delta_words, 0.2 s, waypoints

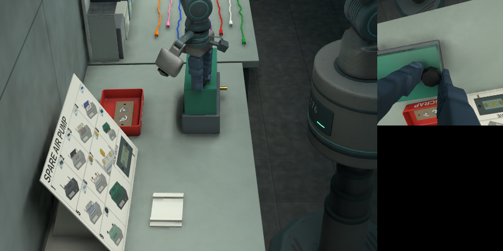R 3 969 1472, 1 100 -1, -49 0 -87, 29. Camera 1146, -1 60 80, 100 2 0

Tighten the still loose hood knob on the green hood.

R left 6 away 6 tipaway 1 cw 30 close 28
